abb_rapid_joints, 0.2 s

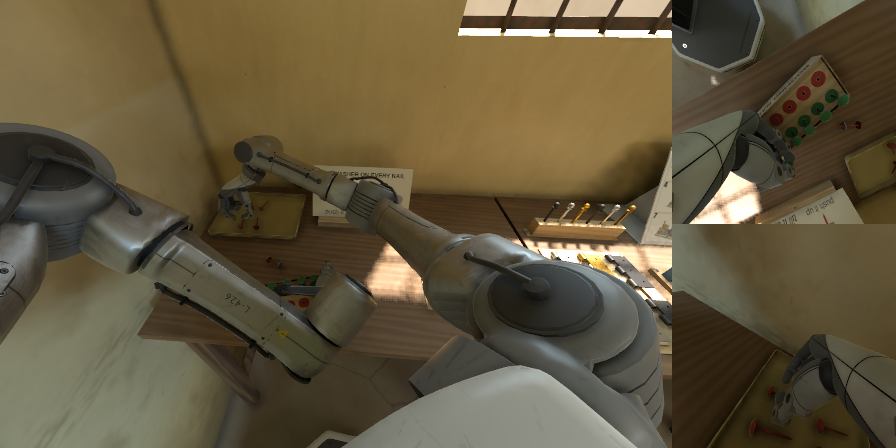R joints 59 31 -37 66 80 -72 -21, 770 -132 865, -16 11 -98, 56 83 0, 5, tips 17 35 122, 19 66 123, 7 47 80, -11 43 71. L joints 106 1 -107 123 38 -75 -48, 425 -231 916, 84 -49 -22, 19 -11 98, 2, tips 17 -43 134, 26 -61 135, 6 -60 135, -11 -47 60. Torso joints 684. Base. Head -34 43. Camera 125 -49 1387, 60 -41 -69, -57 -82 0
T_ROB_R: MoveAbsJ [58.9,30.8,-36.7,66.2,79.9,-71.7,-21.1], vmax, fine, tool0;
T_ROB_R: g_MoveTo 4.7;
T_ROB_R: Set_thumb [17.2,35.4,122.4];
T_ROB_R: Set_index [18.6,66.0,123.3];
T_ROB_R: Set_middle [6.6,46.6,80.0];
T_ROB_R: Set_ring [-10.6,43.3,71.1];
T_ROB_L: MoveAbsJ [105.6,1.2,-107.4,122.6,38.2,-75.4,-48.4], vmax, fine, tool0;
T_ROB_L: g_MoveTo 1.6;
T_ROB_L: Set_thumb [17.3,-42.8,134.0];
T_ROB_L: Set_index [25.6,-61.0,135.5];
T_ROB_L: Set_middle [6.0,-60.3,135.1];
T_ROB_L: Set_ring [-10.6,-46.6,60.5];
Set_torso [683.7];
Set_base [0.0,0.0,0.0];
Set_head [-34.5,43.0];

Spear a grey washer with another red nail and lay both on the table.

T_ROB_R: MoveAbsJ [58.5,30.4,-36.8,65.4,79.7,-71.1,-21.9], vmax, fine, tool0;
T_ROB_R: g_MoveTo 4.4;
T_ROB_R: Set_thumb [17.4,35.3,122.4];
T_ROB_R: Set_index [18.5,65.6,123.2];
T_ROB_R: Set_middle [6.4,47.0,79.7];
T_ROB_R: Set_ring [-10.7,43.2,70.8];
T_ROB_L: g_MoveTo 0.0;
T_ROB_L: Set_thumb [14.3,-62.8,126.0];
T_ROB_L: Set_index [23.6,-49.3,130.5];
T_ROB_L: Set_middle [5.6,-50.7,131.1];
